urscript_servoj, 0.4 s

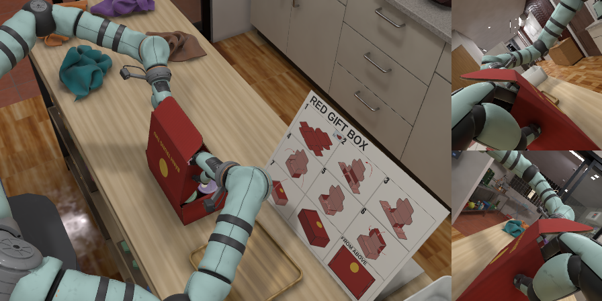R joints 58 47 -33 87 145 -88 -23, 490 -93 1003, -20 42 -89, 2 91 42, 0, tips 15 38 101, 14 47 103, 3 49 104. L joints 93 60 -93 84 -29 67 79, 495 92 1003, -22 -41 -88, 2 90 -43, 0, tips 17 -37 101, 24 -45 103, 5 -49 104. Torso joints 235. Base. Camera 180 -770 1897, 34 59 -74, 87 -50 0
servoj([1.0192, 0.8186, -0.5839, 1.5178, 2.5367, -1.5297, -0.4060]) # right
rq_move(255) # right
set_thumb([0.015, 0.038, 0.101]) # right
set_index([0.014, 0.047, 0.103]) # right
set_middle([0.003, 0.049, 0.104]) # right
servoj([1.6208, 1.0549, -1.6181, 1.4640, -0.5083, 1.1760, 1.3844]) # left
rq_move(255) # left
set_thumb([0.017, -0.037, 0.101]) # left
set_index([0.024, -0.045, 0.103]) # left
set_middle([0.005, -0.049, 0.104]) # left
set_torso([0.235])
set_base([0.000, 0.000, 0.0000])

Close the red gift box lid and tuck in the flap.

servoj([1.0192, 0.7718, -0.5936, 1.4186, 2.5205, -1.5161, -0.4267]) # right
set_thumb([0.015, 0.051, 0.095]) # right
set_index([0.017, 0.036, 0.098]) # right
set_middle([0.004, 0.041, 0.099]) # right
servoj([1.5773, 0.9237, -1.6272, 1.2254, -0.5221, 1.3904, 1.3076]) # left
set_thumb([0.019, -0.050, 0.096]) # left
set_index([0.017, -0.034, 0.098]) # left
set_middle([0.004, -0.041, 0.100]) # left
